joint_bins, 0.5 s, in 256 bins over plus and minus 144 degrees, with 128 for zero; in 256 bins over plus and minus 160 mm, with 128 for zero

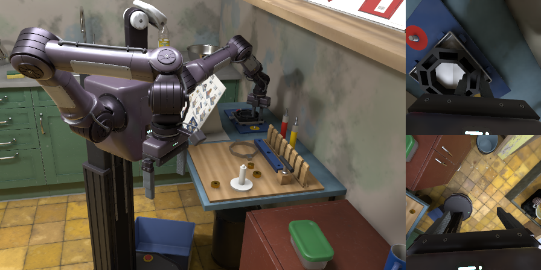R joints -6 143 24 108 -80 54 128, 405 -311 337, 0 0 -100, 0 -100 0, 110. L joints 136 60 109 63 39 43 40, 172 778 36, 0 0 -100, 100 1 0, 26. Torso joints 719. Base. Camera 850 -908 842, -45 77 -46, 85 53 5

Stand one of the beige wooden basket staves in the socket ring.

128 128 128 128 128 128 128 255 129 127 127 129 129 128 128 90 128 128 128 128
